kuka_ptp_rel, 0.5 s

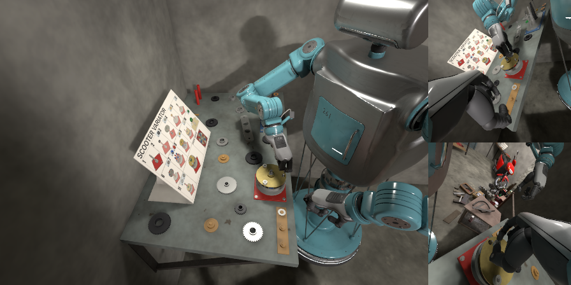R joints 58 25 -61 124 62 -79 4, 350 15 114, 0 0 -100, 17 99 0, 4, tips 18 33 107, 21 58 109, 6 45 63. L joints 76 80 -69 131 98 -56 -19, 373 240 163, 0 0 -100, -42 91 0, 14, tips 17 -27 106, 17 -68 108, 6 -44 74. Torso joints 309. Base. Camera 687 438 757, -18 -71 -69, -93 35 -12

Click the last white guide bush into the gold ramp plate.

R: PTP_REL {A1 -0.85, A2 -2.17, A3 -1.90, A4 -1.99, A5 -2.65, A6 1.02, A7 0.13}
R: GRIP(0.0)
L: PTP_REL {A1 -0.05, A2 0.07, A3 -0.01, A4 -0.09, A5 0.11, A6 0.05, A7 -0.20}
L: GRIP(14.9)
